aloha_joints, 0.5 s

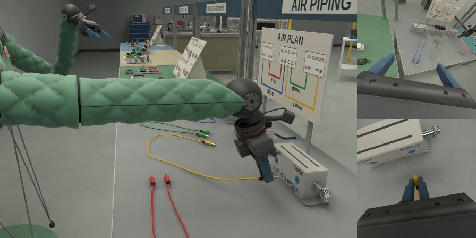R joints -33 83 30 81 -100 66 11, 626 -957 63, 33 -14 -93, -39 -92 0, 12. L joints 46 35 -27 143 -119 86 34, 578 60 320, 53 -66 -53, -72 -69 13, 110. Torso joints 655. Camera 102 -1423 434, 48 81 -32, 86 -51 0
[0.806, 0.613, -0.464, 2.502, -2.075, 1.505, 0.593, 1.00, -0.568, 1.449, 0.528, 1.417, -1.739, 1.147, 0.199, 0.11, 0.655]

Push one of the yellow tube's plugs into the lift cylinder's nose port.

[0.807, 0.613, -0.464, 2.504, -2.075, 1.506, 0.594, 1.00, -0.580, 1.558, 0.401, 1.331, -1.596, 1.017, 0.142, 0.00, 0.655]
